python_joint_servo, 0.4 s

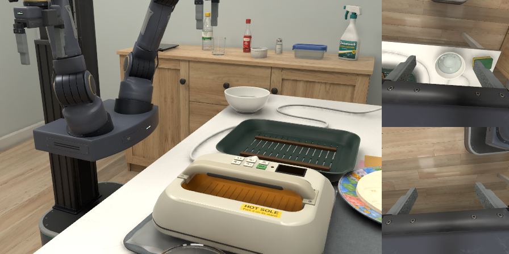R joints 62 -22 12 88 -8 98 -53, 190 -453 233, 0 0 -100, 0 100 0, 110. L joints -41 37 -1 41 -16 114 36, 446 1 285, 0 0 -100, 0 100 0, 110. Torso joints 291. Camera 946 -1211 396, -39 86 -33, 91 42 0
right.servo_j([1.088, -0.377, 0.207, 1.532, -0.145, 1.704, -0.924])
right.gripper.move(0.110)
left.servo_j([-0.722, 0.647, -0.018, 0.721, -0.278, 1.991, 0.620])
left.gripper.move(0.110)
torso.move(0.291)

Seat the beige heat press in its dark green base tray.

right.servo_j([1.070, -0.341, 0.243, 1.517, -0.140, 1.647, -0.886])
right.gripper.move(0.070)
left.servo_j([-0.723, 0.650, -0.018, 0.716, -0.278, 1.995, 0.621])
